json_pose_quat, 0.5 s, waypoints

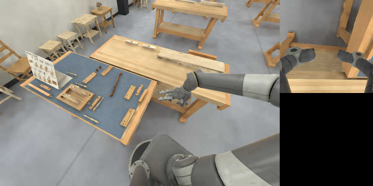R 425 205 206, -4 10 -99, -32 94 11, 40, tips 0 -32 157, 30 122 159, 0 31 160, -30 124 158. Base. Camera -5 199 869, 42 33 -84, 62 -78 0
{"arm": {"position": [0.425, 0.205, 0.206], "rotation": [0.013, 0.165, -0.985, -0.054], "gripper": 0.040, "thumb": [0.000, -0.032, 0.157], "index": [0.030, 0.122, 0.159], "middle": [0.000, 0.031, 0.160], "ring": [-0.030, 0.124, 0.158]}, "base": [0.000, 0.000, 0.000]}

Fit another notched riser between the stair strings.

{"arm": {"position": [0.421, 0.262, 0.194], "rotation": [0.019, -0.098, -0.994, -0.036], "index": [0.030, 0.126, 0.156], "ring": [-0.030, 0.126, 0.157]}}
